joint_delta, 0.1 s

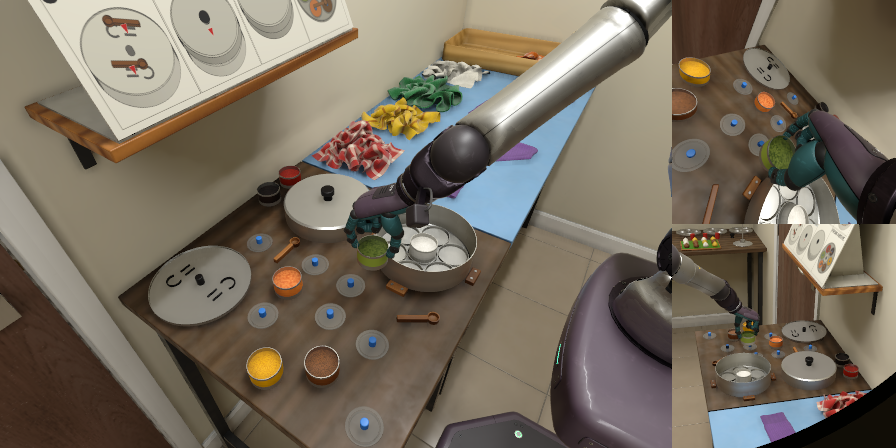R joints 64 54 73 129 -111 35 72, 467 12 962, -1 -1 -100, 98 20 -1, 33, tips 15 15 124, 15 80 125, 6 45 63, -11 43 56, -22 42 51. Torso joints 743. Base. Camera 226 444 1465, 44 -60 -67, -82 -57 -3

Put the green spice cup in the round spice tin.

R616476521549491504533485t501518497i502482497m500500500r500500500l501499501 B500500500
